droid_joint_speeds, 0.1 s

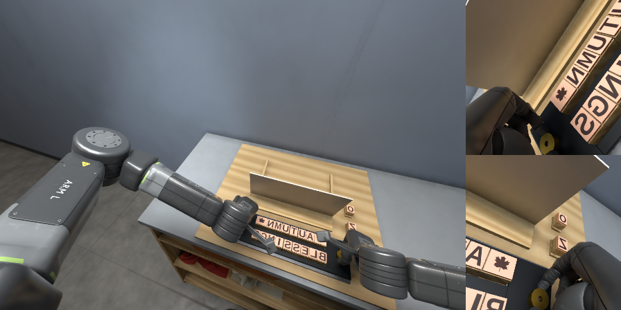R joints 61 68 -101 137 17 -84 111, 321 -280 905, 0 1 -100, 89 -46 0, 10, tips 14 29 124, 16 64 125, 7 44 68, -10 40 61, -21 40 55. L joints 83 19 -117 115 30 -73 86, 388 14 906, 9 19 -98, -89 46 1, 9, tips 16 -30 124, 15 -64 125, 6 -44 67, -10 -40 60, -21 -40 54. Torso joints 390. Base. Head 7 42. Camera 74 8 1488, 73 9 -67, 12 -99 0

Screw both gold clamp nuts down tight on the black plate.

[-0.18, -0.66, 0.57, -0.46, 1.09, -1.25, 1.59, 1.00, 0.000, 0.000, 0.000, 0.000, -0.002, -0.010, 0.000, 0.000, -0.010, 0.000, 0.000, 0.000, 0.000, 0.000, 0.000, 0.44, 0.34, -0.49, -0.12, 0.00, 2.00, -1.57, 1.00, -0.002, 0.018, 0.010, 0.000, 0.000, 0.000, 0.001, 0.000, -0.019, 0.001, -0.010, -0.014, 0.000, -0.003, -0.012, 0.000, 0.000, 0.000, 0.00, 0.00, 0.00]
